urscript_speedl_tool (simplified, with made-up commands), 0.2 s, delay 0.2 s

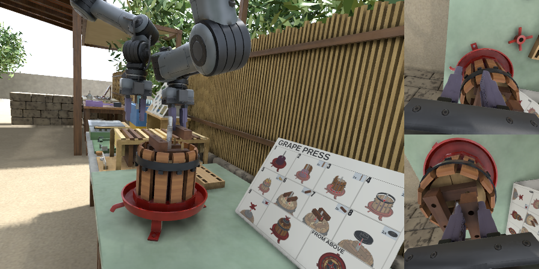R -69 116 742, 9 98 -17, 88 1 47, 25. L -217 99 769, 0 100 0, 88 0 47, 34. Base. Camera 396, 2 18 98, 100 -9 0

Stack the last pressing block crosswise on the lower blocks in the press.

right: speedl(in_tool([0.000, 0.000, 0.000, 0.00, 0.00, 0.00]), a=5)
right: rq_move(216)
left: speedl(in_tool([0.000, 0.000, 0.000, 0.00, 0.00, 0.00]), a=5)
left: rq_move(162)
set_base([0.000, 0.000, 0.00])
